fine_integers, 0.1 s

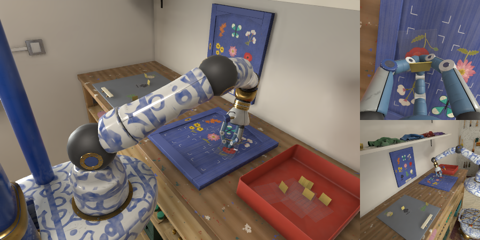R 554 4 37, -32 -11 -94, 25 95 -19, 0, tips 0 -7 144, 6 1 145, -6 4 145. Base. Camera -28 -465 593, 50 68 -53, 82 -57 3
55378,375,3700,-4040,-27998,2237,0,0,-747,14431,570,82,14489,-633,391,14512,0,0,0

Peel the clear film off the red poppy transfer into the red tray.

54996,271,4660,-4964,-28626,1606,1628,0,878,13448,-1751,-992,12687,1769,-1011,12606,0,9,1
